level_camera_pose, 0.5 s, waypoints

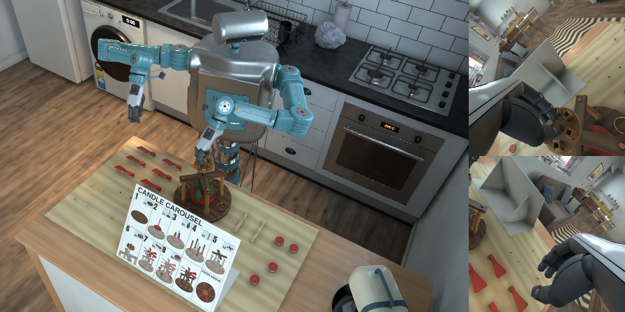R -302 1063 1259, 0 100 0, -23 0 -97, 23, tips 15 27 124, 24 66 125, 6 66 126. L -31 1103 1085, 0 100 0, 51 0 86, 7, tips 16 -35 124, 24 -56 125, 6 -59 126. Base. Camera 2264, 5 70 71, 100 -8 0
R424766565500600500477500403023t500500500i500500500m500500500 L492776521500600500551500586007t500500500i500500500m500500500 B500500500

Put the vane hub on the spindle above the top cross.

R424766565500600500477500403024 L492779522502600497556501583000t500492498i499503499m500507497
